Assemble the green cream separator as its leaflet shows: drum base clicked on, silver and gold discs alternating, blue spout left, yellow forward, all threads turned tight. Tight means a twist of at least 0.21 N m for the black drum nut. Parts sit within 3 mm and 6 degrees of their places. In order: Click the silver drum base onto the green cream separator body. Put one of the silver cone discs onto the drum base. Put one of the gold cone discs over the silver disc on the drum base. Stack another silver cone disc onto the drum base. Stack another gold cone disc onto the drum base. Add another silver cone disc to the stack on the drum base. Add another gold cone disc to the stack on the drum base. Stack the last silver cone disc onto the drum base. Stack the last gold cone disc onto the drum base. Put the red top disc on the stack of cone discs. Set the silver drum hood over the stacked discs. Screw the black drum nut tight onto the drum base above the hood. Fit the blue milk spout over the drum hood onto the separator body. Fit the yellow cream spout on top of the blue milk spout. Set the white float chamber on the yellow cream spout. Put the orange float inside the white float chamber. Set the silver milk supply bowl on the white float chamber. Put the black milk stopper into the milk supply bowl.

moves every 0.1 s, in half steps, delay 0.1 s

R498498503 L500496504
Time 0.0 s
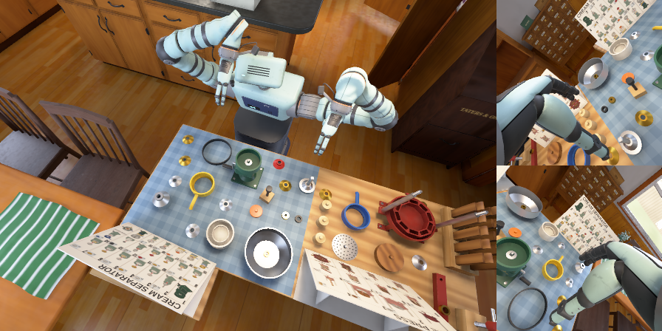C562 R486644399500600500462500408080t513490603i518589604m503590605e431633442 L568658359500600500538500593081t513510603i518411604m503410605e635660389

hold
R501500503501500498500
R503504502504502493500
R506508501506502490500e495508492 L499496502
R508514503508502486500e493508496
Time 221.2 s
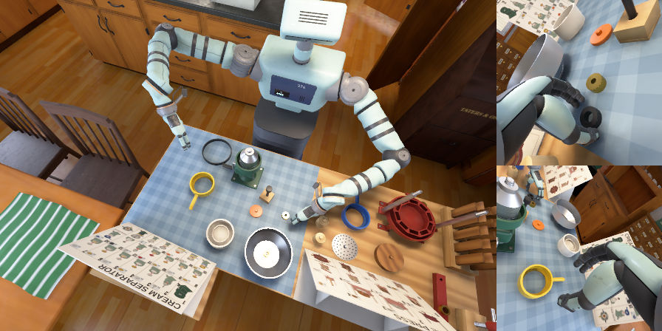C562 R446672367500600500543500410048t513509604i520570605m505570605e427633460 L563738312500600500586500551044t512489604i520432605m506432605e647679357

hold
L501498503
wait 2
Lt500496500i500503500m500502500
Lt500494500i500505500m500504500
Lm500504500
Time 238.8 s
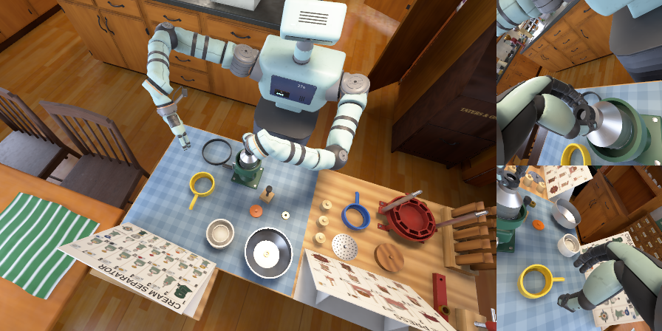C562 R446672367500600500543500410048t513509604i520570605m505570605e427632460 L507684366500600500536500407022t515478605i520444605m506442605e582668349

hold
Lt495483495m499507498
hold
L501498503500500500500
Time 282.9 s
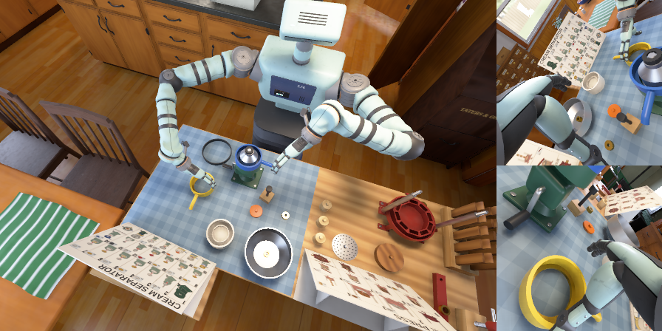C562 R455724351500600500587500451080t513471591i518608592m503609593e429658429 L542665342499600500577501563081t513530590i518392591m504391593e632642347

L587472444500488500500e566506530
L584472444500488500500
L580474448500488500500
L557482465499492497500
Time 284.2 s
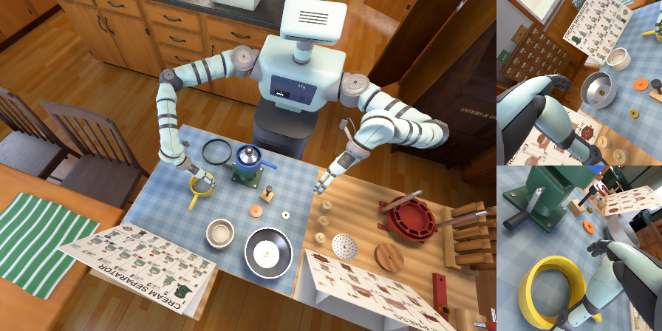C562 R455724351500600500587500451080t513471591i518608592m503609593e429658429 L569657324500600500569500573081t513530590i518392591m504391593e652641357

R501514503
R501522503 L501498503
R502528501
R502530501
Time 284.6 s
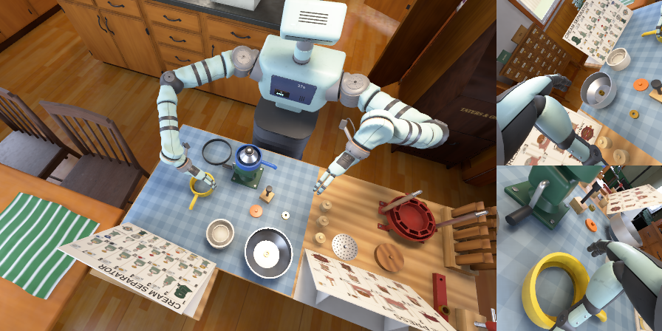C562 R455729351500600500587500451080t513471591i518608592m503609593e429660429 L568658324500600500569500573081t513530590i518392591m504391593e652641357

R501526503
R501520503
R501512503
R501504503
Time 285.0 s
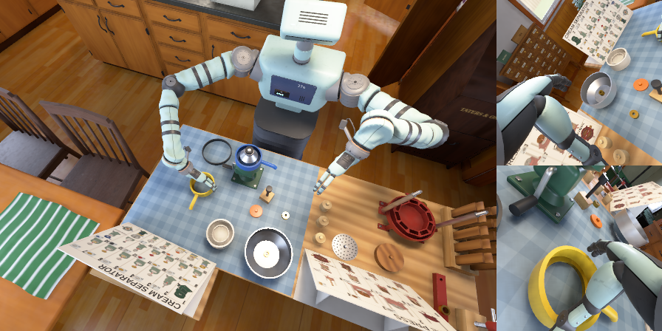C562 R455734351500600500587500451080t513471591i518608592m503609593e430664428 L568657324500600500569500573081t513530590i518392591m504391593e652641357

hold
hold
Rt500505504i500495504m500495504
hold
Ri500495504m500494504
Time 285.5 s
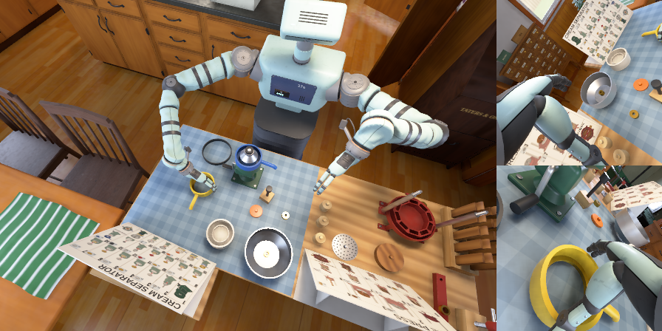C562 R455735351500600500587500451080t513472593i517606593m503607595e430664428 L568657324500600500569500573081t513530590i518392591m504391593e652641357

Ri500495504m500494504
Rt500498498i500495503m500495503
Rt500496497m500495504
Ri501500500m500495503
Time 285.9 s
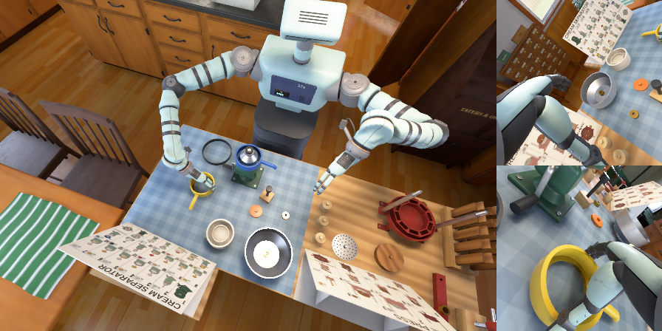C562 R455735351500600500587500451080t513474594i517601597m504600599e430664428 L568657324500600500569500573081t513530590i518392591m504391593e652641357

Rm500495503
Ri500502499m500495503
Rm500495503
Rt500504503i500496502m500499500
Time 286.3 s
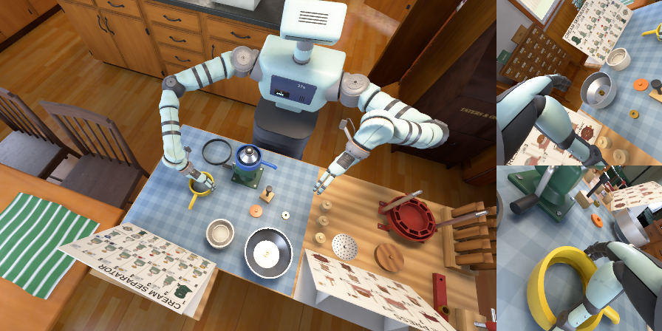C562 R455735351500600500587500451080t513471592i518601597m504595603e430664428 L568658324500600500569500573081t513530590i518392591m504391593e652641357

Rt500512507i500490504m500496500
Rt500520510i500484506m500493500
Rt500519509i499486504m500490501
Rt500519509i499486505m500487502
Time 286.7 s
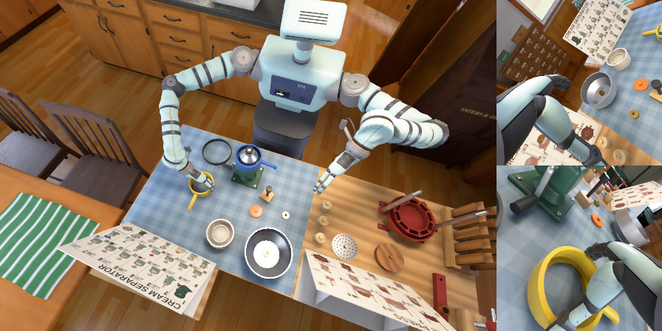C562 R455735351499600500587501451080t513475595i518595600m503595602e430664428 L569657325500600500569500573081t513530590i518392591m504391593e652641357

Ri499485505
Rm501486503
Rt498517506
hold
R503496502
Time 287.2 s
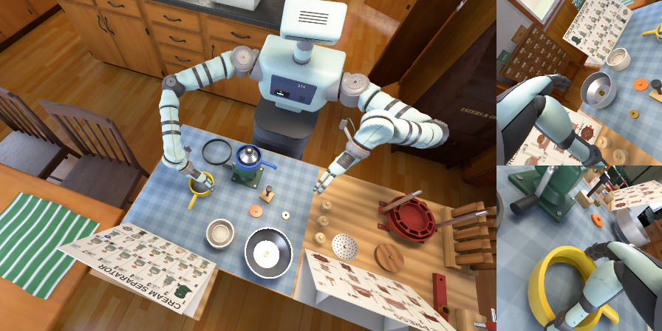C562 R455735351499600500587501451080t514478597i518596600m503596603e430664428 L569658324500600500569500573081t513530590i518392591m504391593e652641357

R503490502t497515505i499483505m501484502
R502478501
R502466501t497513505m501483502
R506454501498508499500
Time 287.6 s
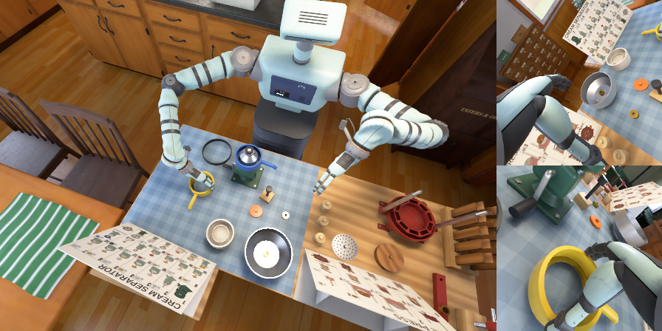C562 R455732351499600500587501451080t513482599i518592601m503592603e429663428 L568658324500600500569500573081t513530590i518392591m504391593e652641357

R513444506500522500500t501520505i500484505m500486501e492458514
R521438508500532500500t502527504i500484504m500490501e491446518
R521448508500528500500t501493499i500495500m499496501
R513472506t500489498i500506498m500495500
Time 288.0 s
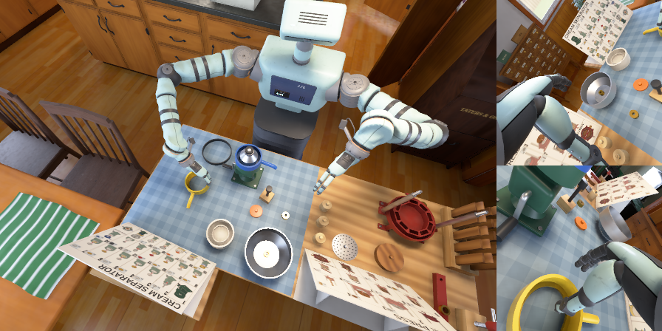C562 R458720352499600500578501437052t513507606i517570608m504573605e427654432 L568657324500600500569500573081t513530590i518392591m504391593e652641357

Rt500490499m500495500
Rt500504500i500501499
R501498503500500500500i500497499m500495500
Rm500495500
